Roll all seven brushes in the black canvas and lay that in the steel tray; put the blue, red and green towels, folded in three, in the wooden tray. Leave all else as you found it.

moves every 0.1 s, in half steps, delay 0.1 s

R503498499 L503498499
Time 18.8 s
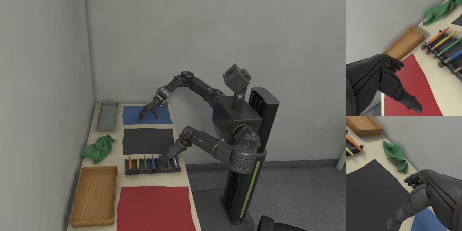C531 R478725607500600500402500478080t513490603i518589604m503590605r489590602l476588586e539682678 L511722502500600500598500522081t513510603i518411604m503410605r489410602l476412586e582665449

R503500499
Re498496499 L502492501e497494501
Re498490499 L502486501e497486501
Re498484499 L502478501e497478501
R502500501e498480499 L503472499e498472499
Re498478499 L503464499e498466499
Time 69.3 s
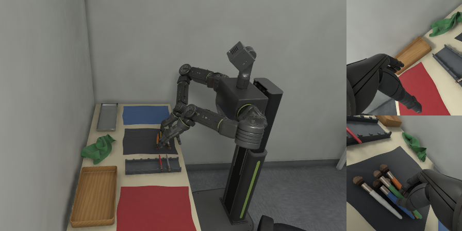C531 R507751604500600497403500476006t513529604i518548605m503547605r489545602l477544591e538670678 L511692502500600500598500522081t513510603i518411604m503410605r489410602l476412586e582635449

R503532499
R502524501
R503514499
hold
hold
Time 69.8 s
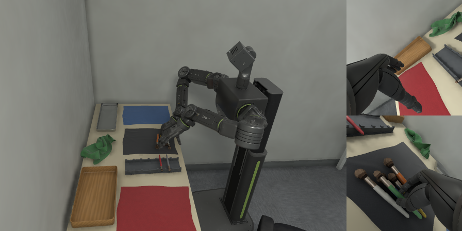C531 R507757604500600497403500476006t513529604i518548605m503547605r489545602l477544591e537674676 L511692502500600500598500522081t513510603i518411604m503410605r489410602l476412586e582635449

hold
Rt499509497i499495498m500498499
Rt500503499i500498500m500499500r500499500
Rt500499500i500501500m500501500r500501500
Rt500499500i500502500m500502500r500502500l500502500
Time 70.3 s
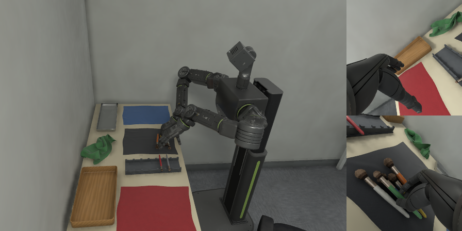C531 R507757604500600497403499476007t513528604i518548605m503547605r489545602l477544591e537674676 L511692502500600500598500522081t513510603i518411604m503410605r489410602l476412586e582635449

Rt500499500i500503500m500503500r500503500l500503500
Rt500498500i500503500m500503500r500503500l500504500
Rt500495499i501507500m500508500r500507500l500507500
Rt500494500i500510501m500512501r500509500l500510500
Rt500496500i500511501m500512501r500509500
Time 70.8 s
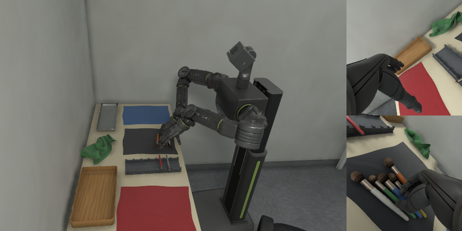C531 R507757604500600497403500476016t513524604i518553604m503552604r489551602l477550591e537674676 L511692502500600500598500522081t513510603i518411604m503410605r489410602l476412586e582635449

Ri500508500m500509500l500508500
R502500501i500503500m500503500
Ri500499500m500497500
R502496501i500496500
R502482501l500501500
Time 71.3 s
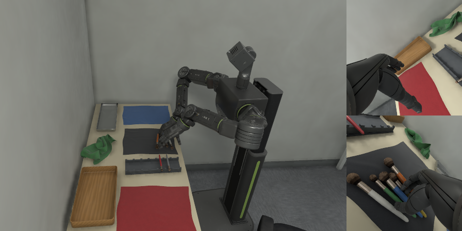C531 R507758604500600497403500476027t513521604i518561605m503561605r489558602l477559591e537674676 L510692502500600500598500522081t513510603i518411604m503410605r489410602l476412586e582635449

R500466500m500498500
R502450496m500499500
R500440487
R497446458500502500500e469480477
R493458427502504501500
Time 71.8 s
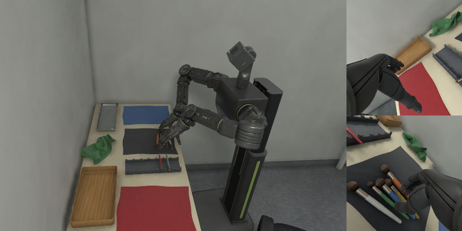C531 R507749603500600497403499476025t513521604i518558605m503558605r489558602l477560591e538671678 L511692502500600500598500522081t513510603i518411604m503410605r489410602l476412586e582635449

R491476401
R490488386502504501500
R490492382502506501500e421522384
R491494380500506500500e428514374
R491494380500506500500e434492368
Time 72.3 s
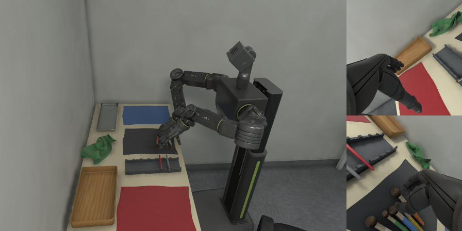C531 R504744580500600499402500480025t513521604i518558605m503558605r489558602l477560591e523672659 L510692502500600500598500522081t513510603i518411604m503410605r489410602l476412586e582635449

R491494380500504500500e441468354
R490494382502504501500e452452346
R489496383502506501500e467448347
R490508393e484472367
R492522408499504502500e498506388
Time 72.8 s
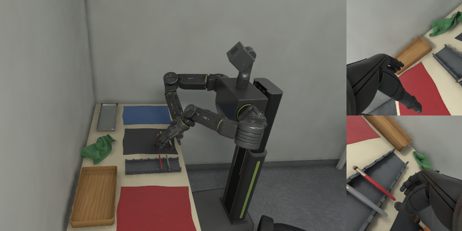C531 R502744554500600500401500484025t513521604i518558605m503558605r489558602l477560591e511666627 L510692501500600500598500522081t513510603i518411604m503410605r489410602l476412586e582635449

R495542436
R498554465499502502500
R499556488e508552484
R500548500500500500500
R503530504
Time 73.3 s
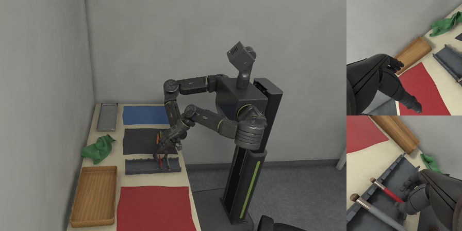C531 R501754542500600500401500486025t513521604i518558605m503558605r489558602l477560591e511672611 L511692501500600500598500522081t513510603i518411604m503410605r489410602l476412586e582635449

hold
hold
hold
Rt500502500i500498500m500497500r500497500l500497500
Rt500505500i500496500m500495500r500495500l500495500
Ri500496500m500495500r500495500l500495500
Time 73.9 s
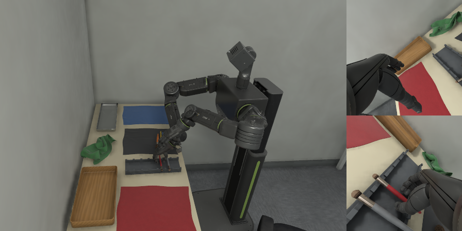C531 R501757543500600500401500485024t513521604i518558605m503558605r489558602l477560592e512675611 L511692501500600500598500522081t513510603i518411604m503410605r489410602l476412586e582634449

Rt500504500i500496500m500495500r500495500l500495500
Rt500504500i500496500m500495500r500495500l500495500
Rt500504500i500496500m500495500r500495500l500495500
Rt500504500i500496500m500495500r500495500l500495500
Rt500504500i500495500m500495500r500495500l500495500
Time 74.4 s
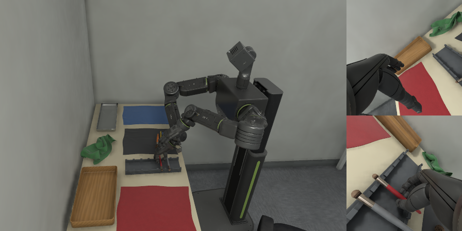C531 R501757543500600500401500485010t513527604i518551605m503550605r489550602l476551592e512675611 L511692501500600500598500522081t513510603i518411604m503410605r489410602l476412586e582634449

Rt500499500i500495500m500500499r500495500l501495500
Rt500502499i500498500m500498499r500499500l501495500
Rt500508498i499499499m500497499r500499499
Rt501513496i499497498m500496499r501498499
Rt501515495i499495497m500496498r501498499
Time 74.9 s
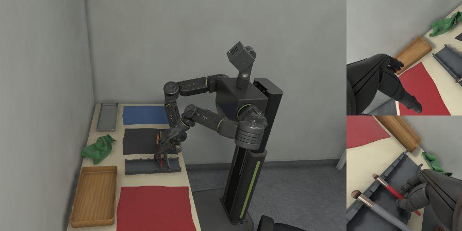C531 R501757543500600500401500485008t513527605i518548606m503547605r489546602l477544592e512675611 L511692501500600500598500522081t513510603i518411604m503410605r489410602l476412586e582634449

Rt501513496i500494498
Rt500512496i500493498m501495498
Ri500492498
hold
hold
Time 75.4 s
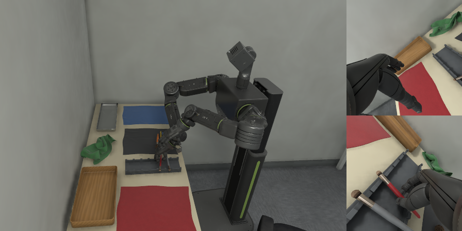C531 R501757543500600500401500485006t514530604i518549606m504547606r490545602l477543592e512675611 L511692501500600500598500522081t513510603i518411604m503410605r489410602l476412586e582634449

R501484503
R501468503
R500450504t499512496r499500500
R500442513e492448511
R500448538e491434525
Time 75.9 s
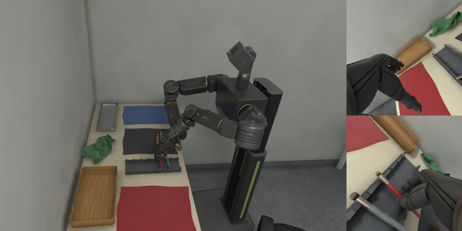C531 R501752543500600500401500485006t514530604i518549606m504547606r490545602l477543592e511672612 L511692501500600500598500522081t513510603i518411604m503410605r489410602l476412586e582634449

R497460566e494440551
R496474588498500499500e498460580
R494484601e504474595
R494490605e511486608
R494492605
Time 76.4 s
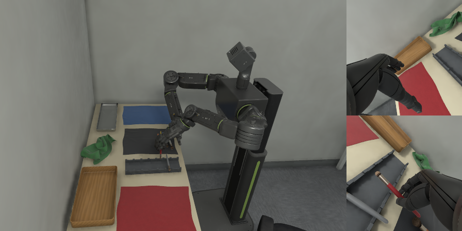C531 R500744557500600499401500485006t514529604i518549606m504547606r489545602l477543592e510661625 L511692501500600500598500522081t513510603i518411604m503410605r489410602l476412586e582635449

R494494605500500500500
R494494605
R496494606498500499500
R495494604e553502614
R495494604e569518618
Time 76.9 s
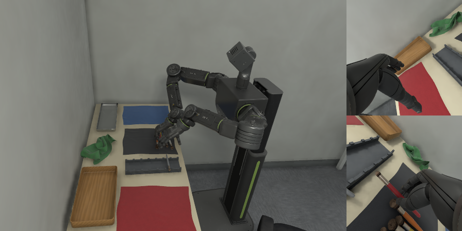C531 R498743580500600498401500485006t513529604i518549606m504547606r489545602l477543592e516660650 L511692502500600500598500522081t513510603i518411604m503410605r489410602l476412586e582635449

R494500601500500500500e577530611
R496514588e575538594
R496532572t498511496m500494497r501499500e558536562
R499546545e530530529
R500554522e507528504
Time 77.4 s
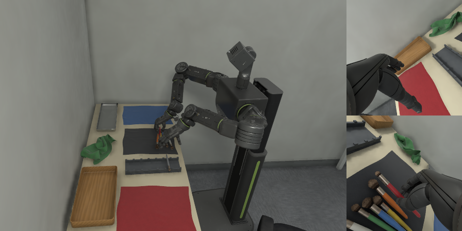C531 R497744601501600498401500485006t513529604i518549606m504547606r489545602l477543592e532666672 L511692502500600500598500522081t513510603i518411604m503410605r489410602l476412586e582635449

R502550505e495524493
R502542501e490520485
R501532498
R503524499
hold
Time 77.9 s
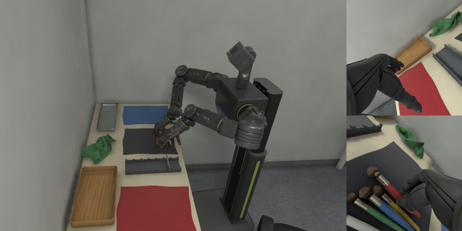C531 R496755603501600498401500485006t513529604i518548606m504547605r490545602l477543592e532671671 L510692502500600500598500522081t513510603i518411604m503410605r489410602l476412586e582635449

R503506499
hold
hold
hold
hold
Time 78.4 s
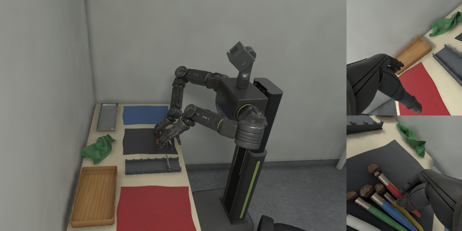C531 R496757603500600498401500485006t513529604i518548605m504547605r490545602l477543592e531672671 L510692502500600500598500522081t513510603i518411604m503410605r489410602l476412586e582635449

hold
R501498498
hold
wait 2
Rt500509498i500495498m500496498
Rt500503499i500498499m500499499r500499500
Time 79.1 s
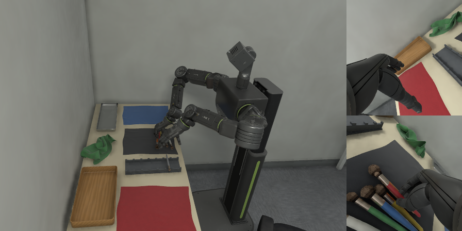C531 R496757603500600498401500485006t513529604i518548605m504547605r490545602l477543592e531672671 L510692502500600500598500522081t513510603i518411604m503410605r489410602l476412586e582635449

Rt500499500i500501500m500501500r500501500
Ri500502500m500502500r500502500l500502500
Rt500499499i500503500m500502500r500503500l500503500
Rt500498500i500503500m500503500r500503500l500504500
Rt500495500i500507500m500507500r500507500l499507500
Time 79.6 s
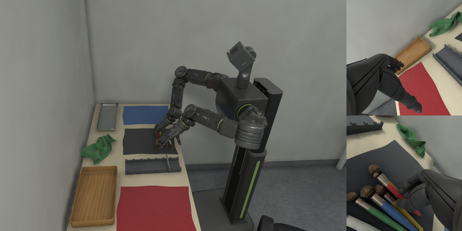C531 R496757603500600498401500485010t513527604i518550605m504549605r490548602l477545592e531672671 L511692502500600500598500522081t513510603i518411604m503410605r489410602l476412586e582635449

Rt500493500i500511500m500509500r500511500l500513500
Rt500495500i500510500
Ri499508500l500508500
Ri500501500l500504500
Ri500497500
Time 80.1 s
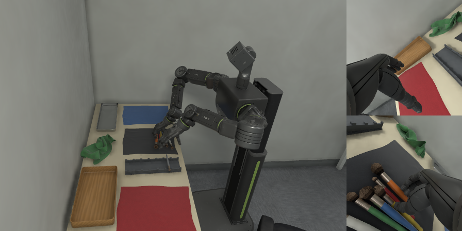C531 R496757603500600498401500485027t513520604i517562605m504558605r490559602l477559592e531672671 L510692502500600500598500522081t513510603i518411604m503410605r489410602l476412586e582635449

hold
hold
R503496499
R503482499
R503466499
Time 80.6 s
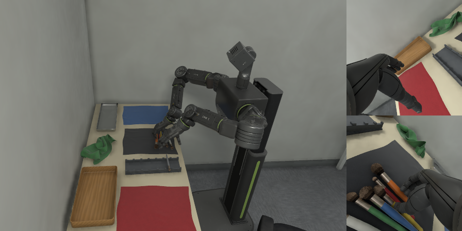C531 R496757603500600498401500485026t513520605i518559605m504558605r490559602l477561592e531672671 L510692502500600500598500522081t513510603i518411604m503410605r489410602l476412586e582635449

R504450497
R506442489
R512446461
R518460431e456488454
R525476405
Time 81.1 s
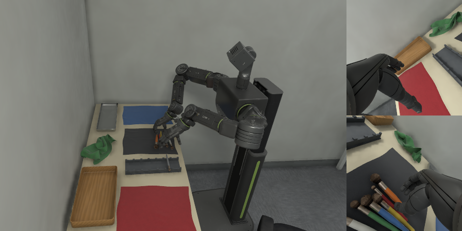C531 R497746599500600498401500485026t513520605i518559605m504558605r490559602l477561592e532668672 L511692502500600500598500522081t513510603i518411604m503410605r489410602l476412586e582635449

R528488391
R531494385502500501500e434520393
R534496384e440520383
R534496384e443498368
R533498386e448474358
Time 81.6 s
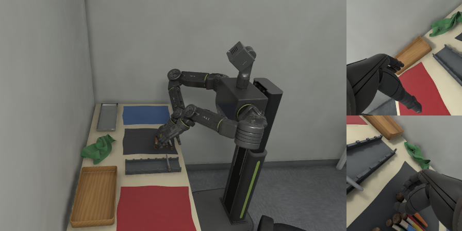C531 R504744575500600499401500485026t513520605i518559605m504558605r490559602l477561592e518670651 L510692502500600500598500522081t513510603i518411604m503410605r489410602l476412586e582634449

R531496385502500501500e457456344
R530498387e473450341
R529510398e490468350
R526526412e502498379
R517544441500500500500e507526422
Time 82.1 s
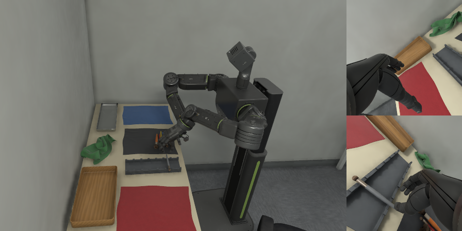C531 R510745550500600500401500485026t513520605i518559605m504558605r490559602l477561592e510663618 L511692501500600500598500522081t513510603i518411604m503410605r489410602l476412586e582634449

R510556469e508542455
R506556489
R503546499
R502526501
R501512503
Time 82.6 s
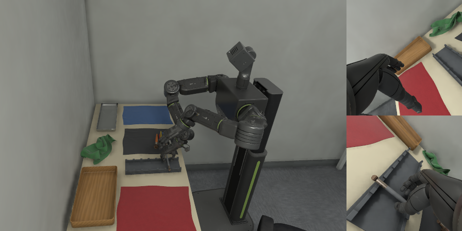C531 R512756544500600500401500485026t513520605i518559605m504558605r490559602l477561592e511670607 L510692502500600500598500522081t513510603i518411604m503410605r489410602l476412586e582635449

hold
hold
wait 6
Rt500505500i500496500m500495500r500494500l500495500
hold
Rt500505500i500496500m500495500r500494500l500495500
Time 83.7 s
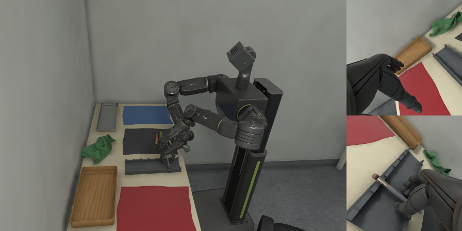C531 R512757544500600500401500485024t513521605i518558605m504557605r490558602l477560592e512671607 L511692501500600500598500522081t513510603i518411604m503410605r489410602l476412586e582635449

Rt500504500i500496500m500495500r500494500l500495500
Rt500504500i500496500m500495500r500494500l500495500
Rt500504500i500496500m500494500r500494500l500495500
Rt500505500i500495500m500494500r500494500l500495500
Rt499500500i500495500m500494500r500494499l500495500
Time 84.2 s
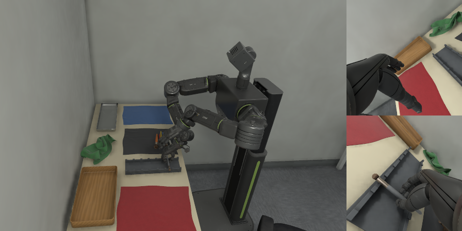C531 R512757544500600500401500485010t513527605i518551605m504549606r490548603l477551592e512671607 L511692501500600500598500522081t513510603i518411604m503410605r489410602l476412586e582635449

Ri500495500m500500499r500499499l500495500
R503500504i500495500r500501499l501496500
Rt500504499i500498500m500498499r500499500l501496500
Rt500509498i500497499m500496500r500499500l500497500
Rt501513496i499495497m500495499
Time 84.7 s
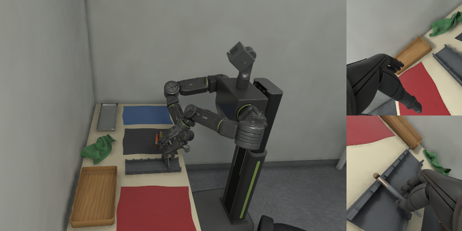C531 R512757544500600500401500485008t513526605i518547606m503547605r489545602l477544592e512671607 L511692501500600500598500522081t513510603i518411604m503410605r489410602l476412586e582635449

Rt501515495i499493497m500495498r501498499
hold
hold
R501484503
R501466503t500512496m501495497r500499500
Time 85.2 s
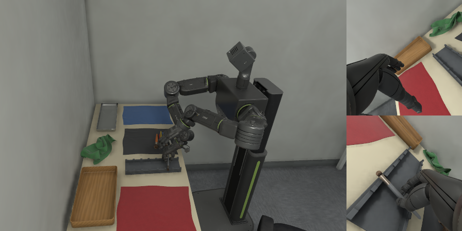C531 R512757544500600500401500485005t513529604i517548606m503545606r490544602l476542592e512672607 L511692501500600500598500522081t513510603i518411604m503410605r489410602l476412586e582635449

R499450506
R498442512e494456515
R492448537e493444530
R486458561e495434545
R480474585e497446566
